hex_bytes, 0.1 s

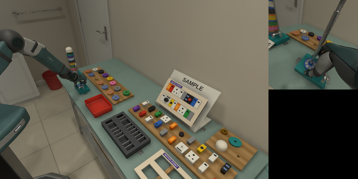R -417 678 1025, -26 92 29, 75 0 66, 36, tips 15 12 125, 15 81 125, 6 44 71. Base. Camera 718, -1 58 81, 100 1 0

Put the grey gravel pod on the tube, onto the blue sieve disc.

800800800800800800A387FE80F800800800800800800800800800800
